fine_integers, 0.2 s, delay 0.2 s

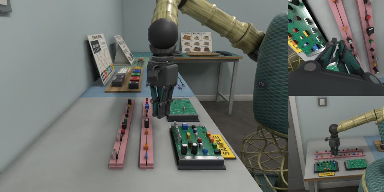R 647 192 80, 1 0 -100, 70 -72 0, 9. Camera 729 772 327, -5 -95 -32, -100 5 -1
64663,19152,7990,-29077,-11847,-121,869

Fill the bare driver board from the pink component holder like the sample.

60918,12197,7889,-21359,-23005,25,0
